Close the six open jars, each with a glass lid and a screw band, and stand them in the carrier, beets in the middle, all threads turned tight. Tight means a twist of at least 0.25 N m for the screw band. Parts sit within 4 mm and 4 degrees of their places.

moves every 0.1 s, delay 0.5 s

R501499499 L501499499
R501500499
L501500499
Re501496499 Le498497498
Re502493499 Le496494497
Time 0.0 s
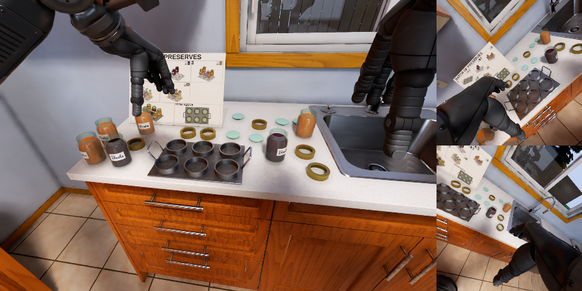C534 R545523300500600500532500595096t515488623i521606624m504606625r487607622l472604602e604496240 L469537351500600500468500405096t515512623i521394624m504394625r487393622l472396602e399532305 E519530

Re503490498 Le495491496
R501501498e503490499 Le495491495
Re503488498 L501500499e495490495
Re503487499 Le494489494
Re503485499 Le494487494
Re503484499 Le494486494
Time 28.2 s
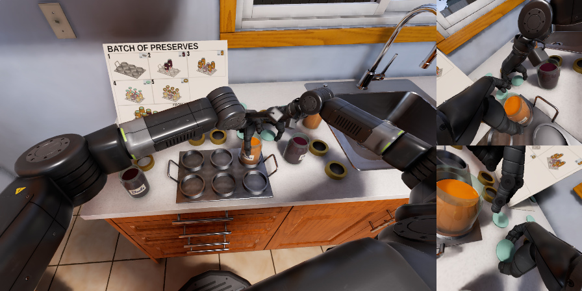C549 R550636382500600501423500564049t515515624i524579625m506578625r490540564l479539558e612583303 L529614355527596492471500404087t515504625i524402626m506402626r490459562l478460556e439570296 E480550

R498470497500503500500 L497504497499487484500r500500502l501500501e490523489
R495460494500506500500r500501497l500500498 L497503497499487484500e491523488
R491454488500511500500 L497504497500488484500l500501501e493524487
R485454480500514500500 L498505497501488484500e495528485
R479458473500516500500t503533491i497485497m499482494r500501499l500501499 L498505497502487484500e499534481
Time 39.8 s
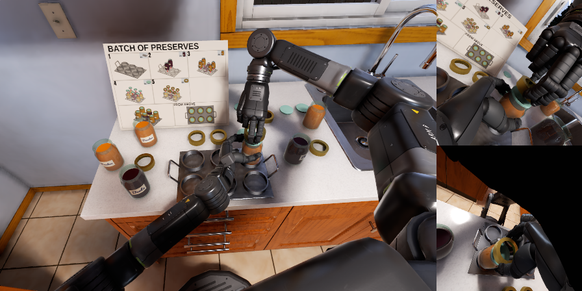C549 R529605355500600500480500402054t514511624i524581625m506580625r490543556l478542551e586562330 L529622355584527547549500413058t516491625i524417625m506417625r490457556l478458551e441619260 E480550

hold
hold
R500499497t503535492
hold
hold
R499498499
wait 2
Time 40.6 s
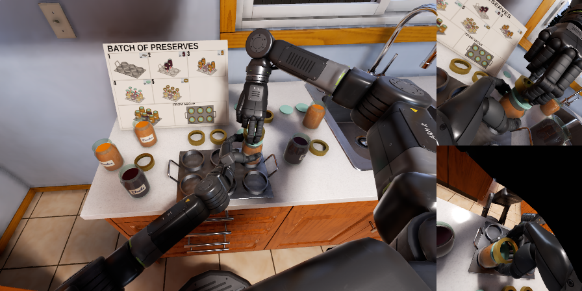C549 R529605355500600500480500402054t514511624i524581625m506580625r490543556l478542551e586562330 L528622355584527547549500413058t515491624i524417625m506417625r490457556l478458551e441619260 E480550

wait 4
R500504498500496499500e499495501
R501508498500491499500e496493503
R500509499500485500500t504535492e492489505
R500507499500481500500e491487505
R500505499500479500500e489483506
R499504498500479500500e488483506
R499502499500479500500e487481506
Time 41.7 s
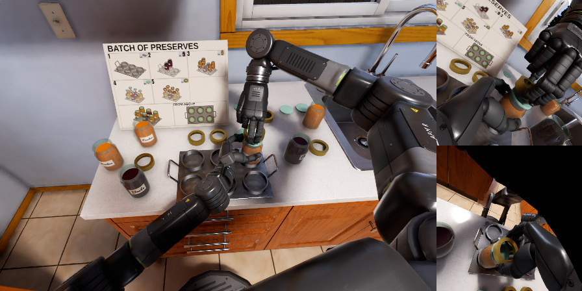C549 R530606355501600500483500401054t514511624i524581625m506580625r490543556l478542551e585561330 L528622355584527547549500413058t515491624i524417625m506417625r490457556l478458551e441619260 E480550

R499502499500479500500e489481504
R500502499500479500500e488481505
R500501499500479500500e488480503
R500501499500482499500
R500500499500487499500
